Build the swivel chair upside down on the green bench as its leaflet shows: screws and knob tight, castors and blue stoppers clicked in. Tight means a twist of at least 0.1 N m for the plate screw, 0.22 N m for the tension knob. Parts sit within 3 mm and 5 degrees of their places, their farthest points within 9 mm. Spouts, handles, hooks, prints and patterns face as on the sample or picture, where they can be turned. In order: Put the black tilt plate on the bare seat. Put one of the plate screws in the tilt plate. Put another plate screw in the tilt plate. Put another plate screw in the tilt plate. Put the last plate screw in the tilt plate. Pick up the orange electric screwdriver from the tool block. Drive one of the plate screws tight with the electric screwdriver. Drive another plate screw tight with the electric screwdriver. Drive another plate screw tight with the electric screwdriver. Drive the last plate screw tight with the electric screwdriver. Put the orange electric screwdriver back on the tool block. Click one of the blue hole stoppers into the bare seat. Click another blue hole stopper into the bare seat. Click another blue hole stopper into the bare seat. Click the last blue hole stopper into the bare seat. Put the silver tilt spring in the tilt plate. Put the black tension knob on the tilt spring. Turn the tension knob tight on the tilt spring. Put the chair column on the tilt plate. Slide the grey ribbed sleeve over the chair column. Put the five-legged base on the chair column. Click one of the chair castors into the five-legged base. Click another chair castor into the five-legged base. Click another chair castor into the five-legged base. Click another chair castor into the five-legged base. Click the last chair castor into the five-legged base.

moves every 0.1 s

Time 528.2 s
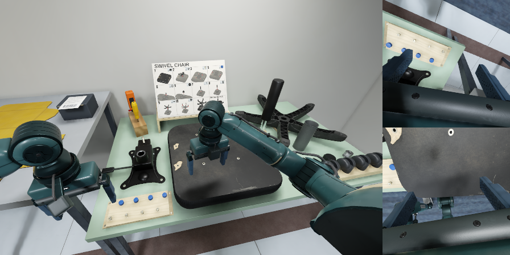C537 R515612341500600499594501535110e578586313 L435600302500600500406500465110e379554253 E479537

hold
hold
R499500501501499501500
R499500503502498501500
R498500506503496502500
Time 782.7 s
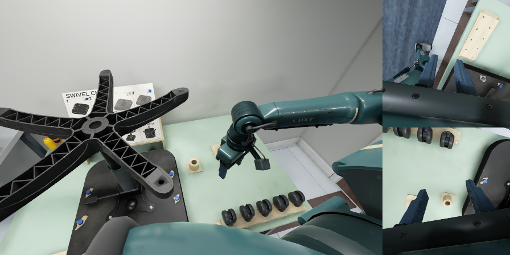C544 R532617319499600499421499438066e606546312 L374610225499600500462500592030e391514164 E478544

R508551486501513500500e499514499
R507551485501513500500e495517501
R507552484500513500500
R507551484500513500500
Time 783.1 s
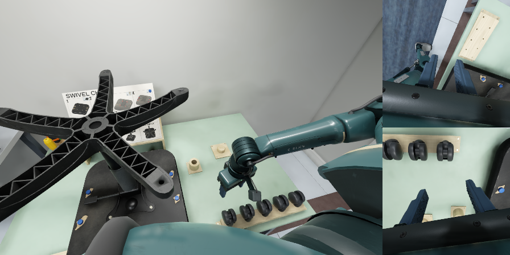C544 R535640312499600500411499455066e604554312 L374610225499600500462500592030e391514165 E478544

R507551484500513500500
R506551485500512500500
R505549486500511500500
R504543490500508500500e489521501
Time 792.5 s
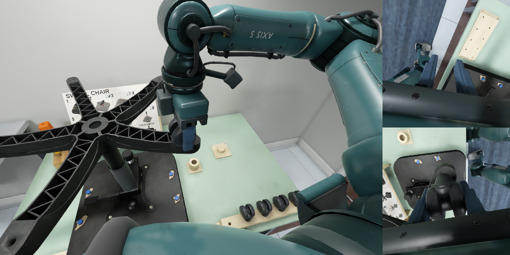C544 R497567313496600497539499408047e572524330 L374610225499600500462500592030e391514164 E478544

R507499542500481501500e516506497
R504499542500481501500
R501499542500481501500
R498500542500481502500
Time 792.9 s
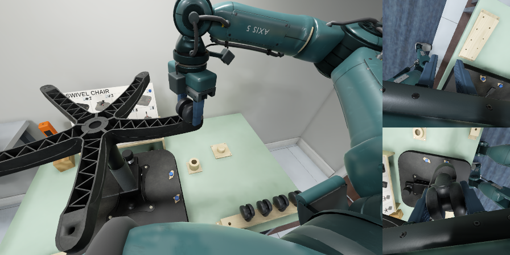C544 R499567331497600496563499423047e575527330 L374610225499600500462500592030e391514164 E478544

R495499543500481501500
R491498542500481501500
R488499541500481501500
R485499539500482501500
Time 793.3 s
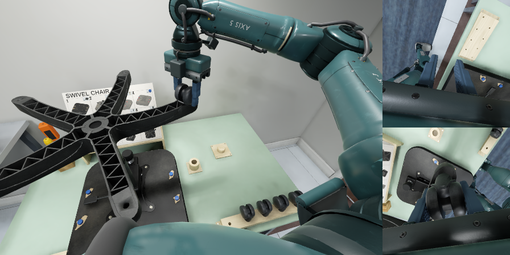C544 R496567349497600496583500444047e569529332 L374610225499600500462500592030e391514164 E478544

R484499537500483501500
R486499528500486501500
R490499518500491501500
R495498508500496501500
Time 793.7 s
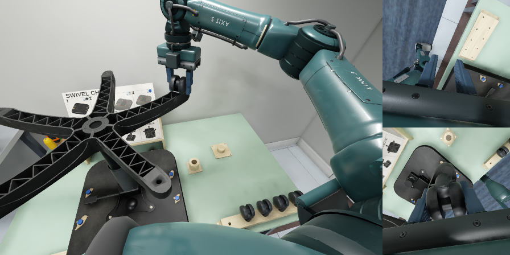C544 R491567362498600495593500462047e559529333 L374610225499600500462500592030e391514164 E478544

R498498502
hold
hold
R499499500499500501519
hold
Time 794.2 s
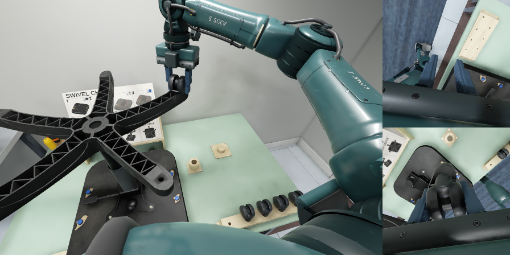C544 R491567363498600495593500463050e558528333 L374610225499600500462500592030e391514164 E478544

hold
hold
hold
hold
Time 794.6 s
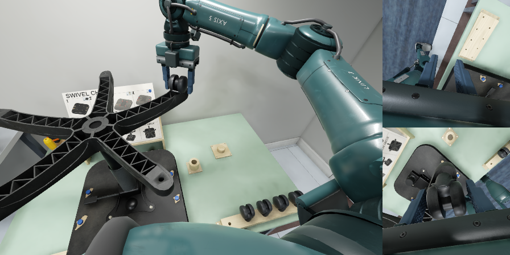C544 R490567363497600495593501463066e558528333 L374610225499600500462500592030e391514164 E478544

R500496499
R500489500
R500478500
R500467500e496475495
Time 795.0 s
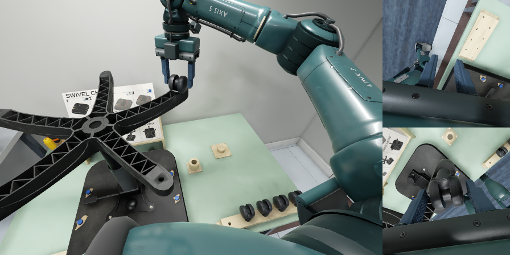C544 R490560362497600495593501463066e557526333 L374610225499600500462500592030e391514164 E478544

R509465498501499500500e506467492
R525471495502498500500e523474491
R540483492501496500500e538489491
R549496490501495499500
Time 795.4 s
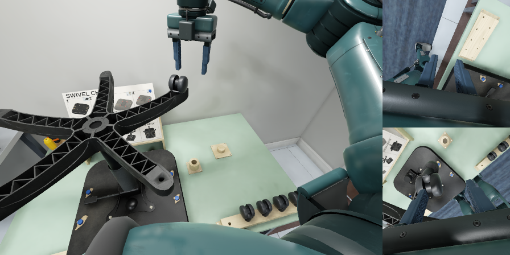C544 R503550360497600497595501467066e566516329 L374610225499600500462500592030e391514165 E478544

R551504488501494499500
R551508487501494499500
R549515486501493499500
R544524484501493499500
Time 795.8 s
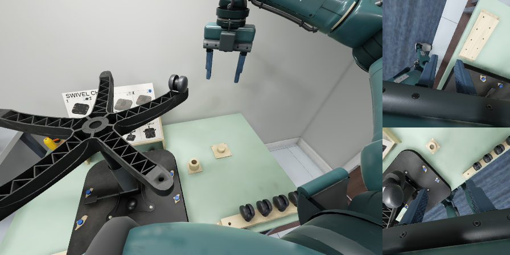C544 R524555354499600499597501477066e587521323 L374610225499600500462500592030e391514165 E478544

R536532483501494500500
R528540482500494500500
R522544481499494500500
R518546481499494499500
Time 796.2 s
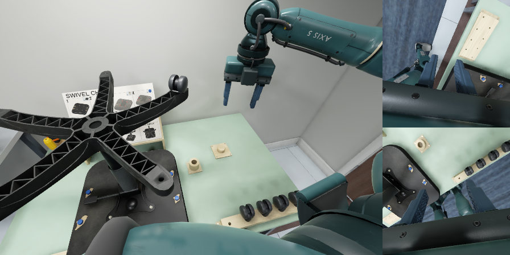C544 R536573346499600499599501486066e602530315 L374610225499600500462500592030e391514164 E478544

R516547482500494500500
R516547482500494500500
R516548481500494500500
R515548481500494500500
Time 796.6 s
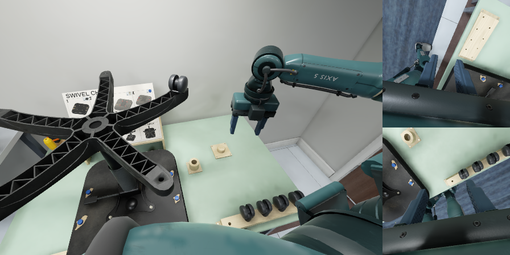C544 R543594338499600500600501495066e611537307 L374610225499600500462500592030e391514164 E478544

R515548481500494500500
R514548481500495500500
R512548481500495500500
R510548481500494500500
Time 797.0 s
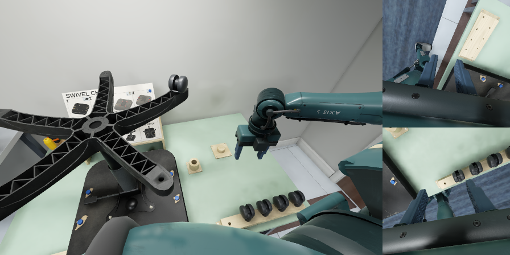C544 R549615329499600499600501503066e616542300 L374610225499600500462500592030e391514164 E478544

R510548481500494500500
R510548480500494500500
R509548481500494500500
R509549481500494500500e496507506
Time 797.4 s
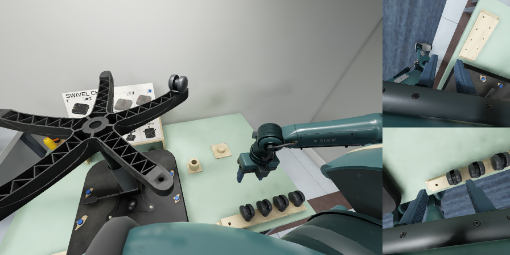C544 R553636321499600499599501512066e616545299 L374610225499600500462500592030e391514165 E478544

R509549481500495500500
R509548481500494500500
R509548481500494500500
R508547483500495500500
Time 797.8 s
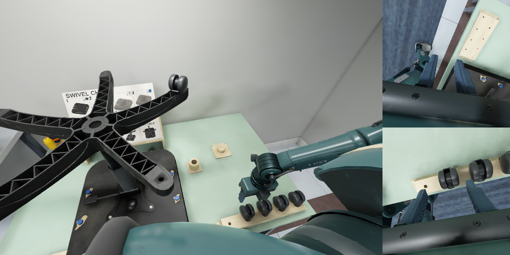C544 R556657312499600499598501521066e613551303 L374610225499600500462500592030e391514164 E478544

R506544486500496500500
R504539491
R502535495
R501534497
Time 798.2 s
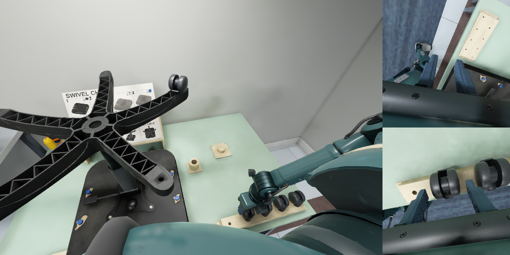C544 R558674309499600499597501523066e607560307 L374610225499600500462500592030e391514164 E478544

R501531498
R500524499
R500515500
hold
